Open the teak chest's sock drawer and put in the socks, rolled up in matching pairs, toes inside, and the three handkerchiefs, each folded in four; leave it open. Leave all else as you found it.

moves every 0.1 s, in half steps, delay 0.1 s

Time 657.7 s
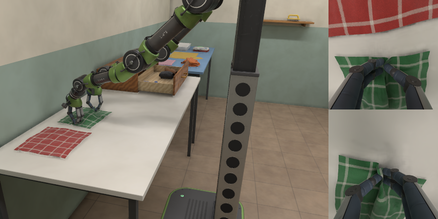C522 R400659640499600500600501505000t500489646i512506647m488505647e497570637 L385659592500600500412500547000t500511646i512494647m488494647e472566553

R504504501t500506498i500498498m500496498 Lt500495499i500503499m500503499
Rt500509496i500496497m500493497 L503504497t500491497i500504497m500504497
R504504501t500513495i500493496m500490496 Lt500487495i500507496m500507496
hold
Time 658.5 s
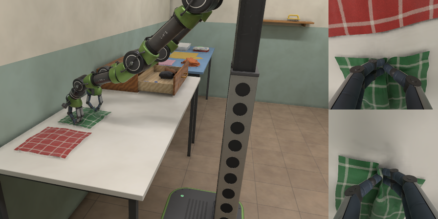C522 R399659640500600500600500505000t500489646i512505646m488505647e498570637 L385659592500600500412500547000t500509645i512495647m488496646e472566553

R506504499 L504504499
L504504499
R505506497
L506504501
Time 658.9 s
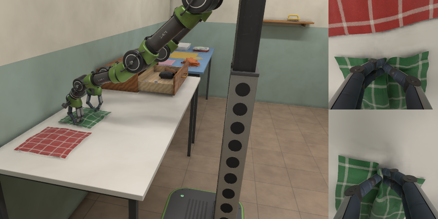C522 R400659640500600500600500505000t500489646i512505646m488505647e497570637 L385659592500600500412500547000t500509645i512495647m488496646e472566553

R503504497
L506502501
R503506497 L506502501
hold
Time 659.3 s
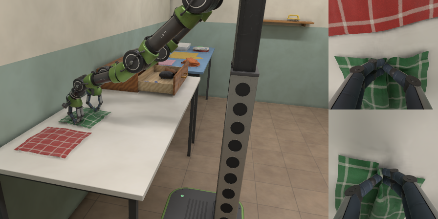C522 R399659640500600500600500505000t500489646i512505646m488505647e497570637 L385659593500600500412500547000t500509645i512495646m488496646e472566553

R505504497 L506504501
hold
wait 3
L506500499
L506496499
